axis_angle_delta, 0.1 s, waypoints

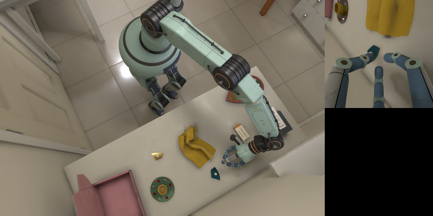R 583 -238 825, -25 -64 -73, 40 62 -67, 23, tips 0 -19 147, 17 10 146, -17 10 146. Base. Camera 365 -456 1933, -16 20 -97, 78 63 0

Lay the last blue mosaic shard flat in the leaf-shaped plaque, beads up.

position: 1.2 -1.3 -0.3; rotation: -0.39 0.32 0.86 9.6; gripper: 2.2; thumb: 0.0 0.1 -0.1; index: 0.0 -0.1 0.0; middle: 0.0 0.0 0.0
base: 0.0 0.0 0.0
